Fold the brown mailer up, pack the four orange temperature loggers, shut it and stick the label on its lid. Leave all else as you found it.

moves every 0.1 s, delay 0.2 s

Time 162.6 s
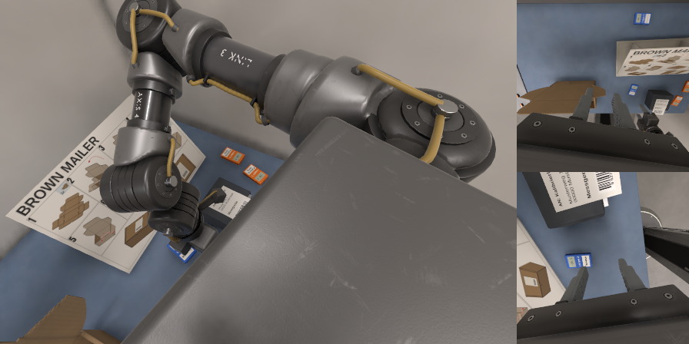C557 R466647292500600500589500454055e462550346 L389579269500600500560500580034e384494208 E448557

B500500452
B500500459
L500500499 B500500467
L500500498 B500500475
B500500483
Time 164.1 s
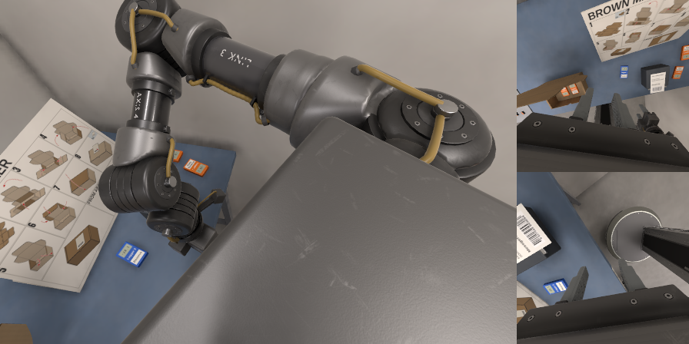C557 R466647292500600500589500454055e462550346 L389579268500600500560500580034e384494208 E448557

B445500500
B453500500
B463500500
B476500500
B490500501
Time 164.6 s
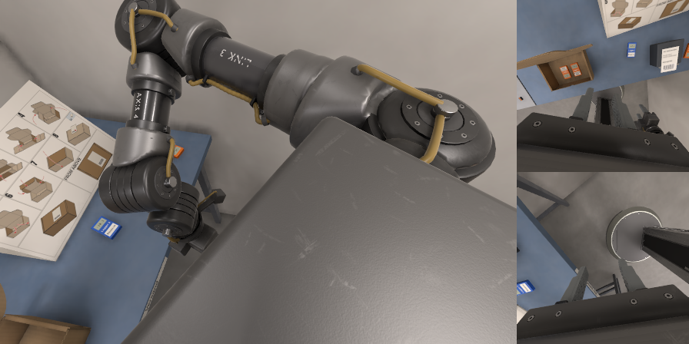C557 R465647292499600500589501454055e461550346 L388579269500600500560500580034e383494209 E448557

B498500507
B501500519
L498501500 B501500534
B500500548
B499500559
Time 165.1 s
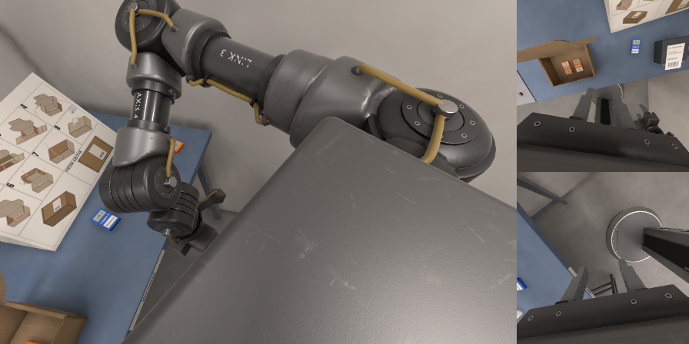C557 R466647292500600500589500454055e464549345 L389579268500600500560500580034e384494208 E448557

R499499497 L500499496 B500500566
B500500572
B500500573
B500500572
B500500567
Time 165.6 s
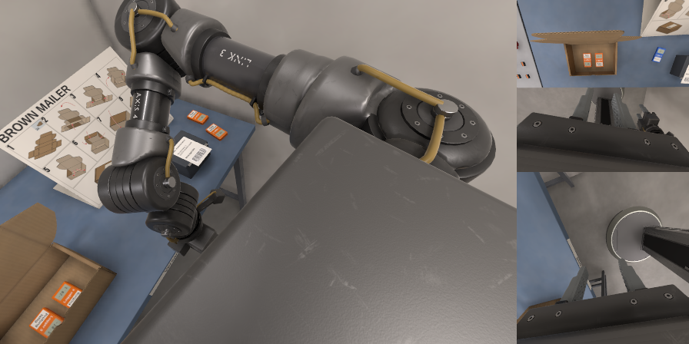C557 R466647292500600500589500454055e462550345 L389579268500600500560500580034e384494208 E448557

B500500559
B500500549
R501500501 B500500536
B500500521
R502500502 L501500503
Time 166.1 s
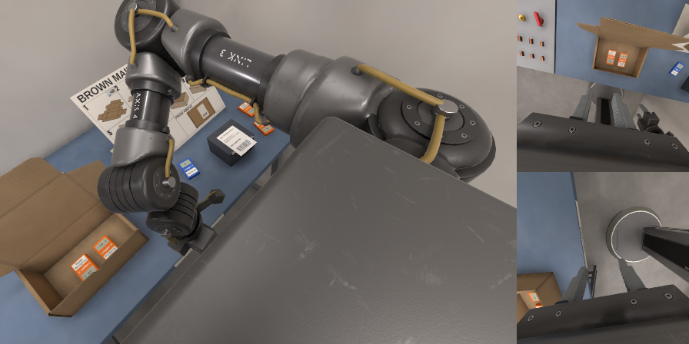C557 R466647292500600500589500454055e462550346 L389579268500600500560500580034e384494208 E448557

hold
hold
L501500500
hold
hold
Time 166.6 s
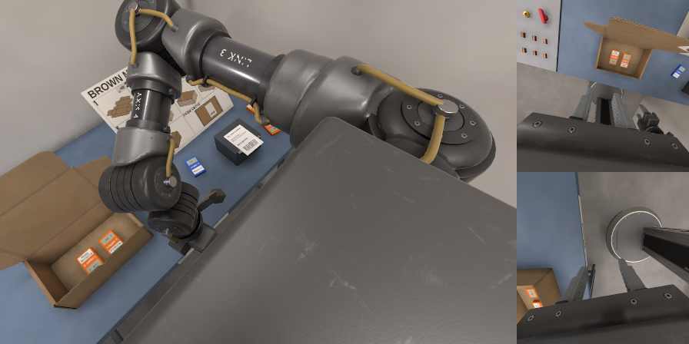C557 R466647292500600500589500454055e462550345 L388579268500600500560500580034e384494208 E448557

hold
hold
hold
E512499
E538498
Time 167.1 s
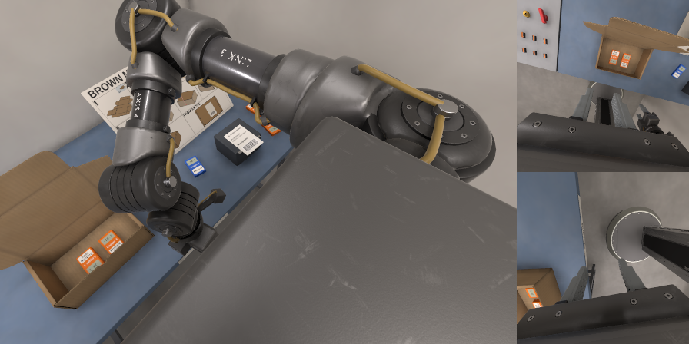C557 R466647292500600500589500454055e462550346 L389579268500600500560500580034e384494208 E448557

E571496
E600495
E613494
E607495
E582496
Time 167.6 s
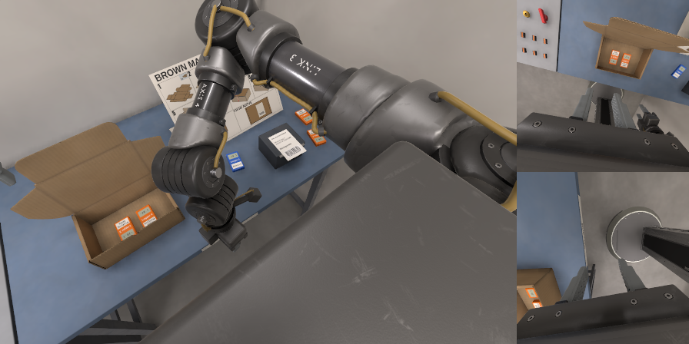C556 R489647301500600500566500425055e505550352 L409580306500600500585500553034e383494252 E470556

hold
hold
hold
hold
hold
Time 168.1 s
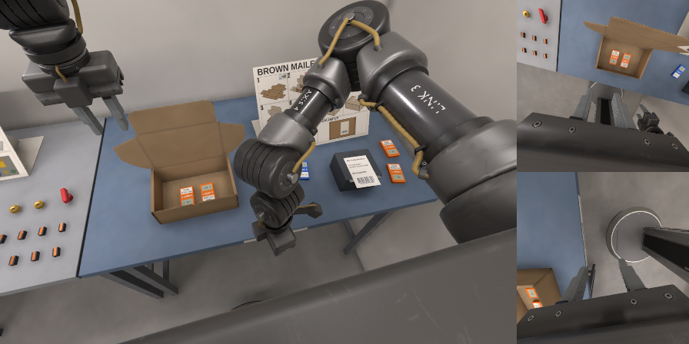C555 R509647301500600500543500410055e539550346 L433580329500600500596500528034e393495284 E486555

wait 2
R518497517500498500508
R536495534501496500500
R549497545502490500500
R551502546503483500500
R551504546503480499500e575495495
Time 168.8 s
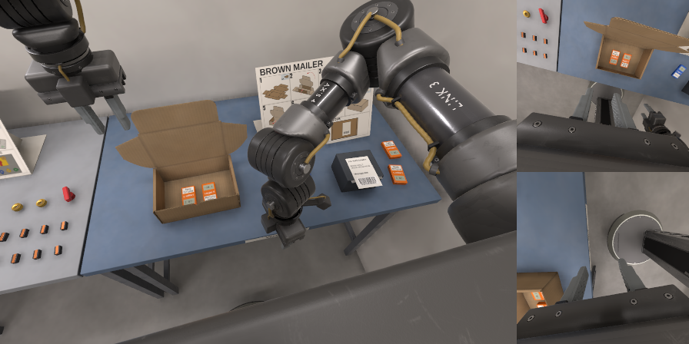C555 R518646310500600501546501411063e559548349 L434580330500600500596500527034e394495285 E486555

R550504546504479498500e570494489 Le500500500
R549503545504479498500e566495485
R550503546504479498500e563495481
R551502546504479498500e562503476 Le500500500
R552502545504480498500e556505474
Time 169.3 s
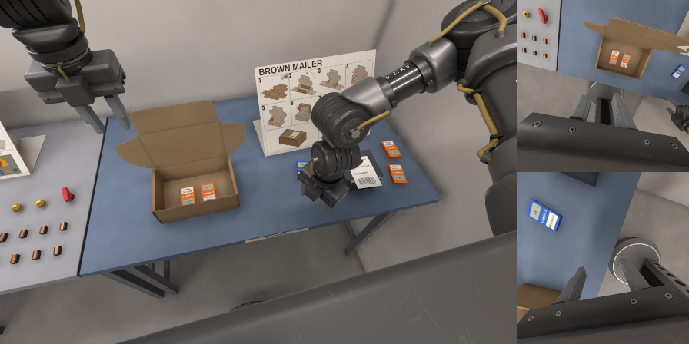C555 R543648334500600506574504433063e595545344 L434580330500600500596500527034e393494285 E486555

R553503542504480498500
R553500541504479498500
R554502537504479497500
R557502534505479496500e536505472
R561502529505479496500
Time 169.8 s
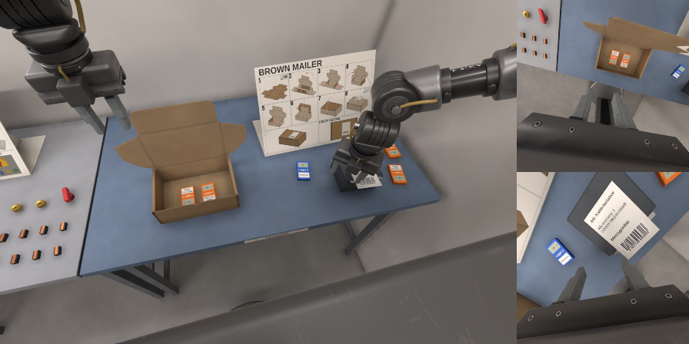C555 R569649357500599512593505463063e619547331 L434580330500600500596500527034e393495284 E486555

R563503524505480497500
R565503518504484497500
R564506512503488497500
R560513509502493498500
R552519507
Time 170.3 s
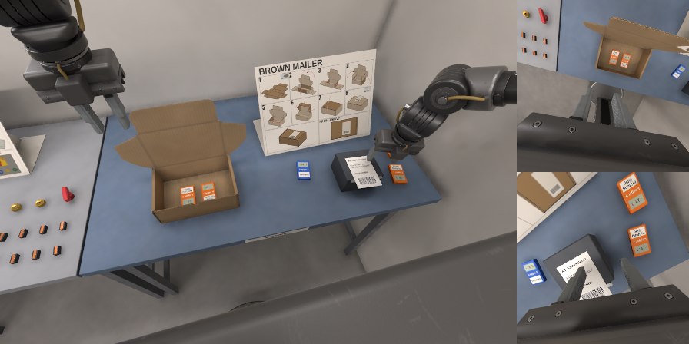C555 R600650370500598520600501494063e635549317 L433579330500600500596500527034e393494284 E486555

R532515504
R512506502
hold
R499499499
hold
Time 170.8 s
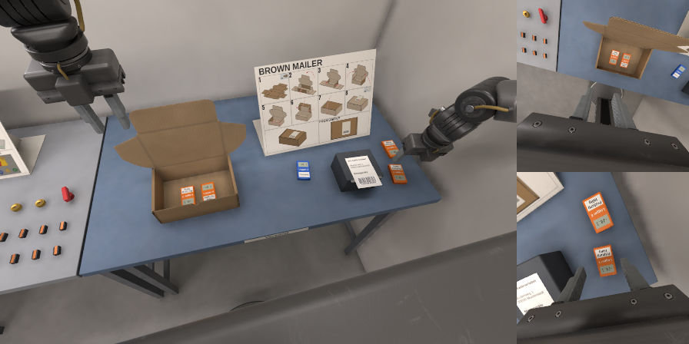C555 R618656373500598521600500499063e638551313 L433579329500600500596500527034e393494284 E486555

hold
R501515498
R502529497
R501537496
R500534499
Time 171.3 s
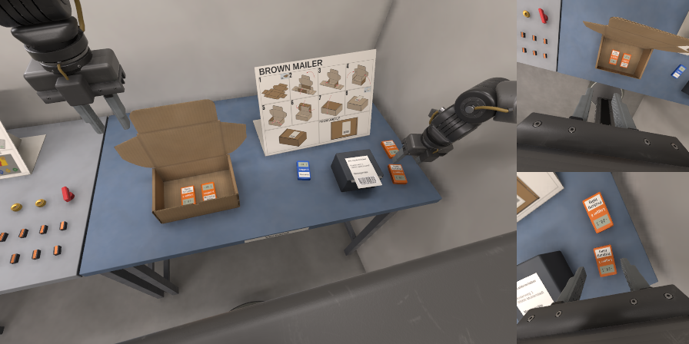C555 R618658373500598521600500498063e638552313 L434579330500600500596500527034e393494284 E486555

R500526499
R500516499500500500475
R500508499
R499503500
hold
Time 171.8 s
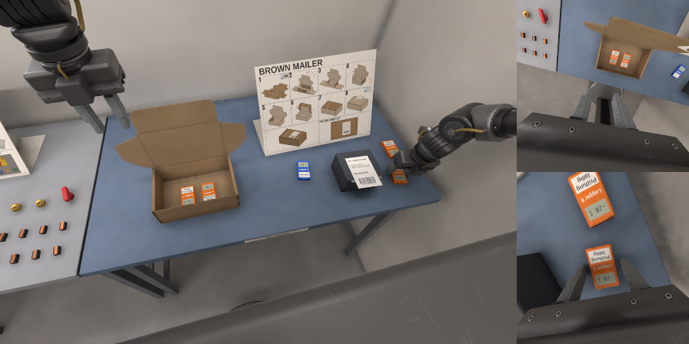C555 R619673372500598521600500498063e633560317 L434579329500600500596500527034e393494284 E486555

R500500500
hold
R500500500500500500494
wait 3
R499473499
R495448499
R478441501
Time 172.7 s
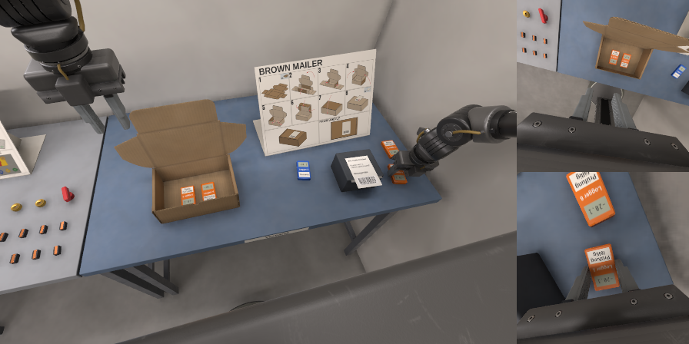C555 R618673372501598520600500498043e635558316 L434579330500600500596500527034e393494284 E486555

R459452505
R444467510500499500500
R436480514499498500500
R433489514499496500500e465494537
R432492512500496500500e461495537
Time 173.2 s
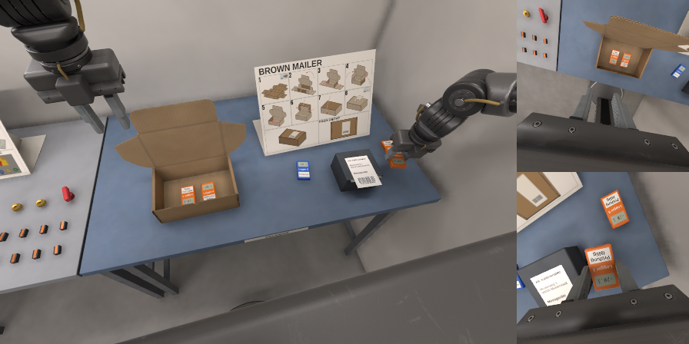C555 R601650374500598521600500499043e632550320 L434579330500600500596500527034e393494285 E486555

R432494507500496500500e461497534
R431495502500495500500e457501532
R432496497500495500500e457500529
R432497494500496501500e455500526
R433499488500496501500e453501524
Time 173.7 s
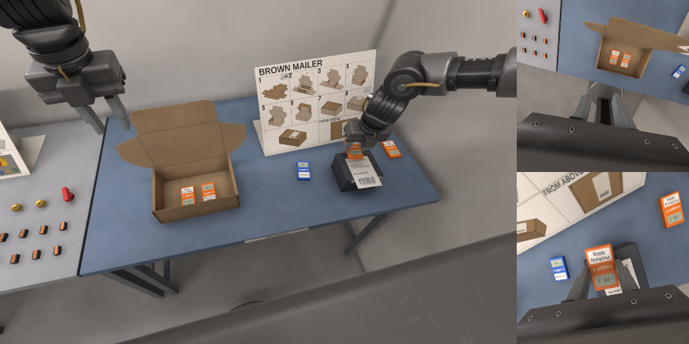C555 R567647377499598521600500507043e611549337 L434580330500600500596500527034e393494284 E486555

R434499483500495500500
R435500477500495500500
R435497476500496500500
R436501474500496500500
R437501475500495500500
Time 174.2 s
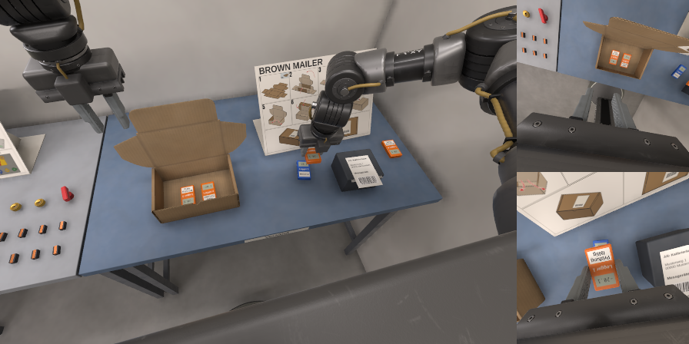C555 R533646368497598520599500514043e586550347 L434579329500600500596500527034e393494284 E486555

R436501477500495500500e440502507
R435500479500496500500e436501503
R434500481500496500500e437503499
R434501483500496501500e438505494
R433501486500497501500
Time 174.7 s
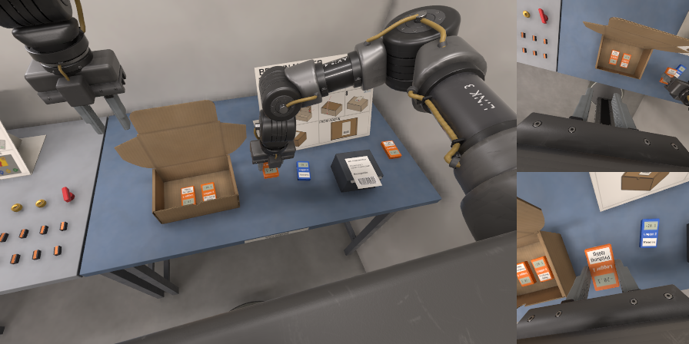C555 R501647356496598520598500522043e554553349 L434580330500600500596500527034e393495284 E486555

R433503490500498500500
R436513492
R442524494
R460543496
R478554500501500501500
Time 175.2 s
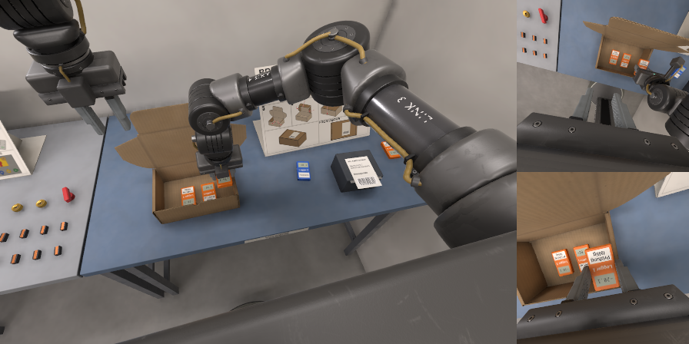C555 R470650350495598519597500526043e528556342 L434580330500600500596500527034e393495285 E486555

R494546502
R501527502
R502511501
hold
hold
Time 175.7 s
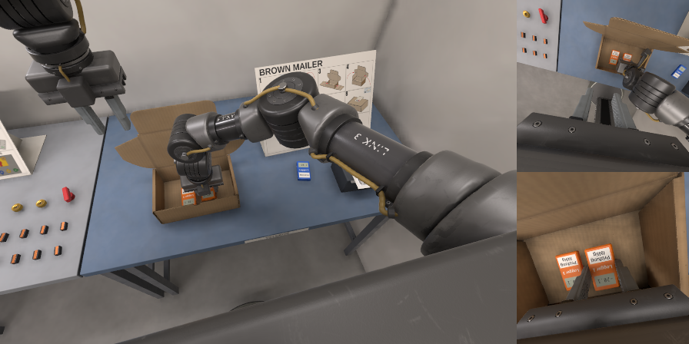C555 R459670348495598520597500526043e515572332 L434580329500600500596500527034e393495284 E486555

hold
hold
R501500501500500500512
hold
hold
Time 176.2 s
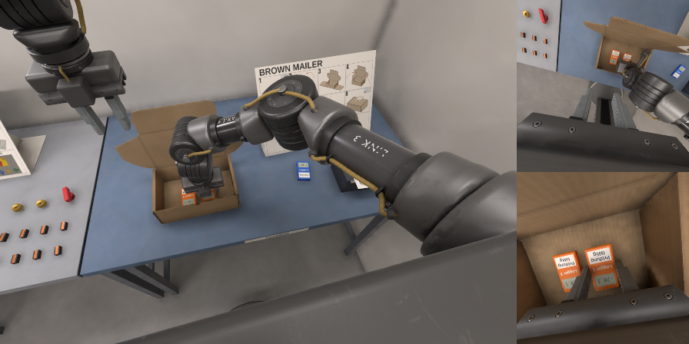C555 R459670349495598520597500526043e515572333 L434580330500600500596500527034e393495285 E486555

hold
hold
hold
R501486499
R503461498
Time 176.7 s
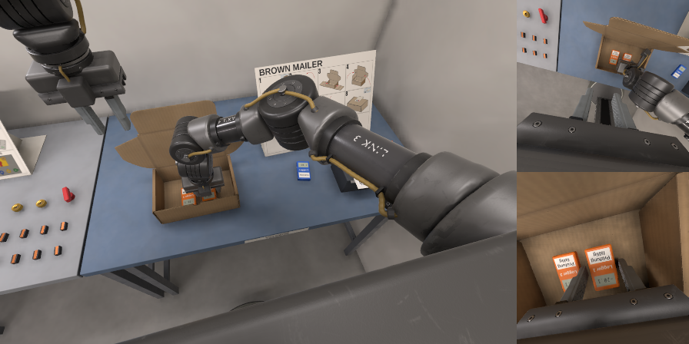C555 R459670349495598520597500526055e515572333 L434580330500600500596500527034e393495284 E486555

R513445498e519459519
R528446497
R544459496
R556474497
R565486500499500500508
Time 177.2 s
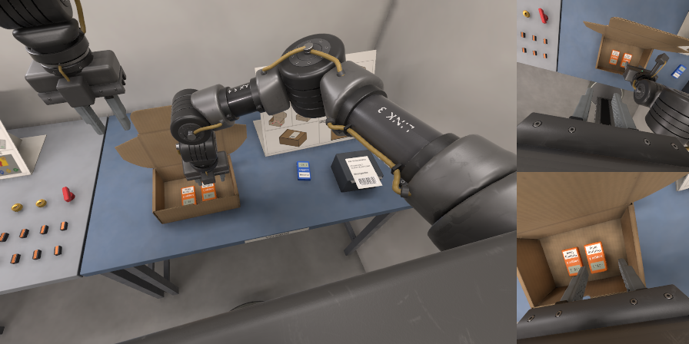C555 R469648348494598520597500526055e528556342 L434580330500600500596500527034e393495285 E486555

R568493505499501500500
R567497511
R566500516499501499500e563494505
R564501520499501499500e563493501
R563502522
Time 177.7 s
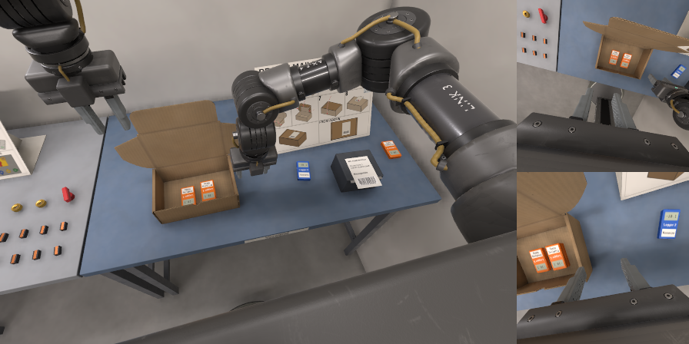C555 R498644351494598520597501525063e553552349 L434580330500600500596500527034e393495284 E486555

R562503524500502500500
R562503526
R561503526
R560503526500501499500
R560503527500502499500e545497483
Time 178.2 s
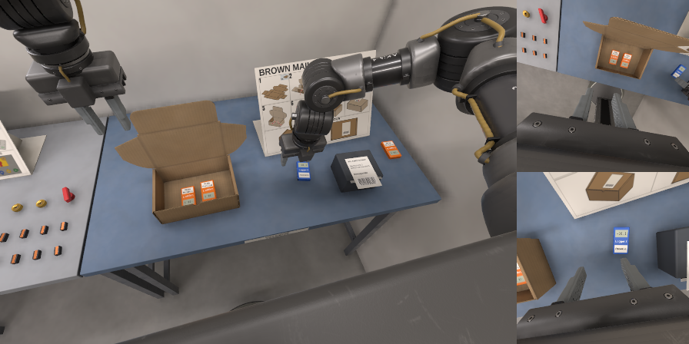C555 R530646364495598519597501523063e584551347 L434580329500600500596500527034e393495284 E486555

R560503526e542495482
R561503526501501500500
R562504525501501500500
R561504525
R561504524500502500500
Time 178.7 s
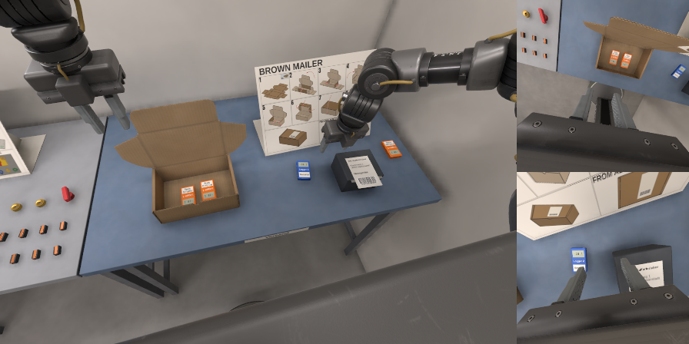C555 R560647378496598520598500521063e608549338 L434580329500600500596500527034e393494284 E486555

R562504524
R561504523e514499489
R562506522501501499500
R562508522502501497500
R561512520502500496497
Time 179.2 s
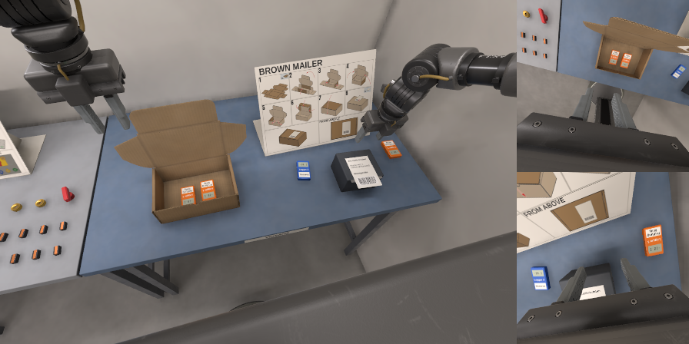C555 R595650392496598520598500519063e620551330 L434580330500600500596500527034e393494284 E486555

R559516519501500496500
R546515515
R524509508
R505502502501500499500
R498499500
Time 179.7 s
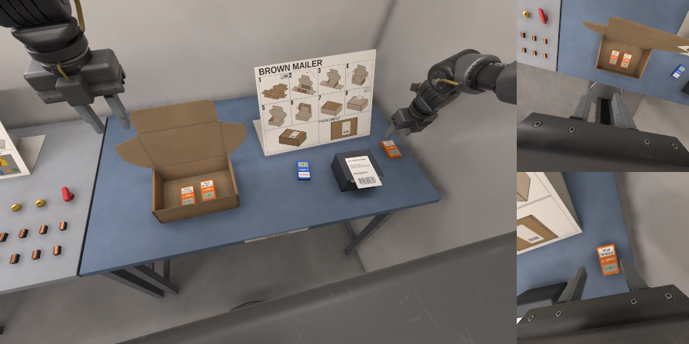C555 R619656401500598521598496518060e618557331 L434580329500600500596500527034e393494284 E486555

hold
hold
hold
hold
hold
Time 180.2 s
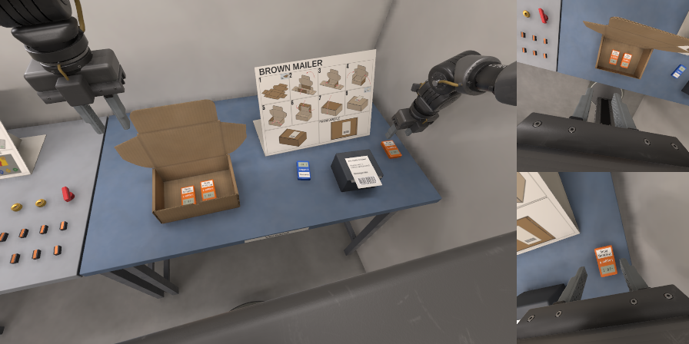C555 R619656401501598522598495518060e618557331 L434580330500600500596500527034e393494284 E486555

R503513497
R507527495
R506537496
R502535499
R500527500
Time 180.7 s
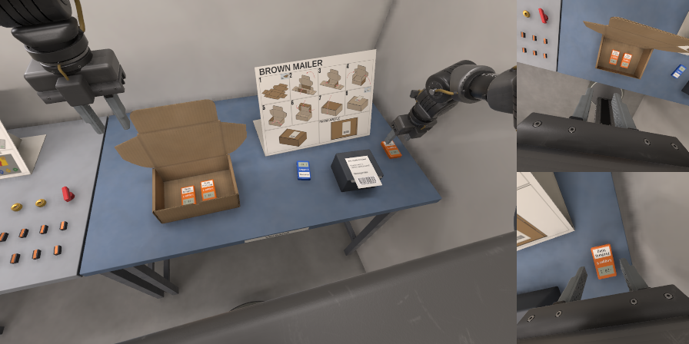C555 R621663400501598522598495518060e617560332 L434580330500600500596500527034e393494285 E486555

R500516499500500500478
R500507499
R500503499
hold
hold
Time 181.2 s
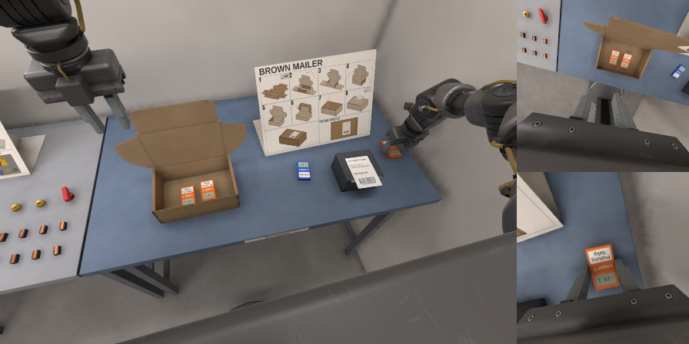C555 R621673400501598522598495518044e612570333 L434580330500600500596500527034e393494284 E486555

hold
R500501500500500500494
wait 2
R497474498
R491450495
R475441489e528451488
R458453482
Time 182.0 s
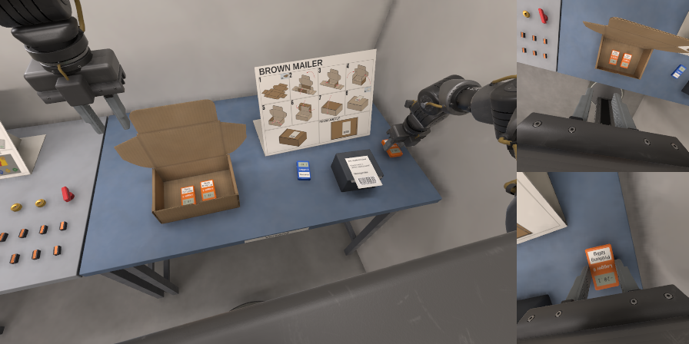C555 R619664399501598522598495518043e618562330 L434580329500600500596500527034e393494284 E486555

R444467480
R437480480
R434488480499499501500
R433492479
R433494478499498501500e481494515
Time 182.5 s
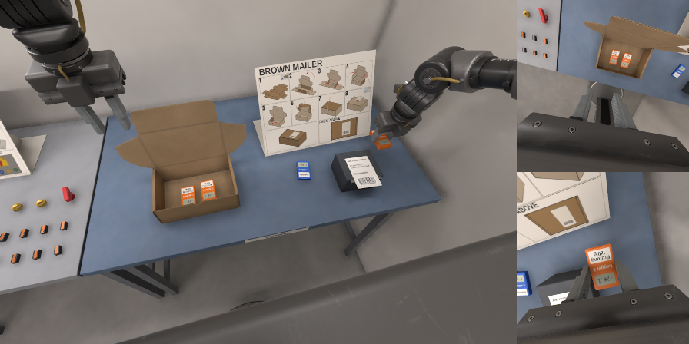C555 R593649389501598522598495519043e622551329 L434580330500600500596500527034e393494284 E486555

R434495477
R434495477500499501500
R434497477500499501500
R435498476499498501500
R435499475e456501522
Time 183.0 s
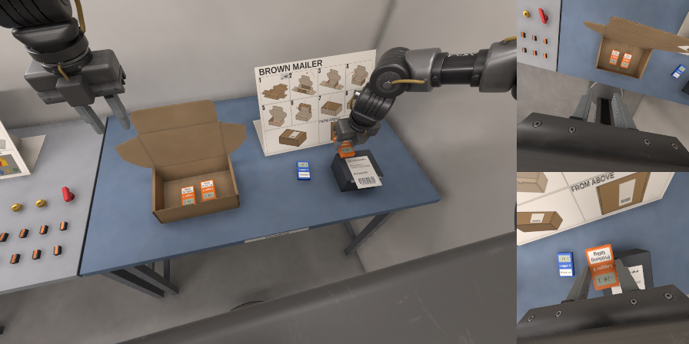C555 R560646377499598522598496521043e609550338 L434580330500600500596500527034e393494284 E486555

R436499475499499501500e452499521
R435500475500499501500
R435500475500499501500
R435500476500499501500
R435501477499498501500
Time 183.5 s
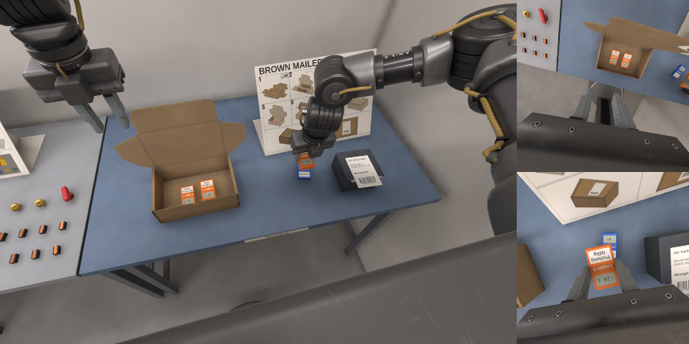C555 R531645365497598521597498523043e589549346 L434579329500600500596500527034e393494284 E486555

R435501480
R433500483500499501500e436503501
R433500485500499501500e435503496
R432501488e437503492
R431503490500499501500e436505487
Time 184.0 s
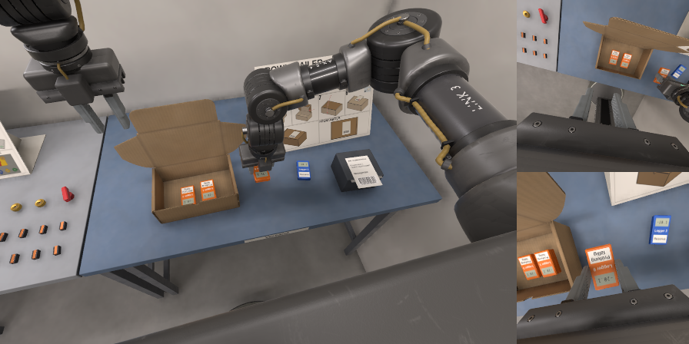C555 R497646354496598520597499525043e557553349 L434580330500600500596500527034e393494284 E486555

R433507492
R437515493
R453535496
R472549500
R489544502
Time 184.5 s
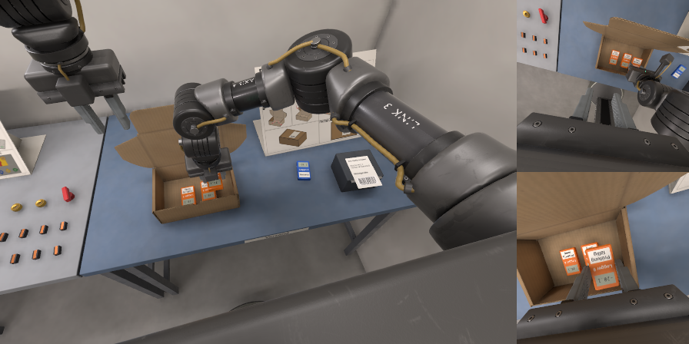C555 R464651348495598519597500526043e525557341 L434580330500600500596500527034e393494284 E486555

R498527502
R502511501
hold
hold
hold
